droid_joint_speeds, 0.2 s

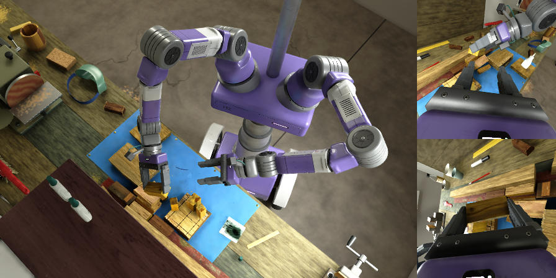R joints 10 42 -21 116 -62 -41 -123, 532 -244 152, 71 36 -61, -4 -84 -54, 86. L joints 28 62 43 121 134 15 -41, 448 -105 216, 32 -87 -37, -94 -33 -4, 52. Torso joints 323. Camera 902 66 1424, -43 -14 -89, -35 94 2

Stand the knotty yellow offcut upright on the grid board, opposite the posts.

[0.37, -0.01, 0.20, -0.08, -1.07, -0.50, 0.81, 0.16, 0.00, 0.00, 0.00, 0.00, 0.00, 0.00, 0.00, 0.45, 0.000]
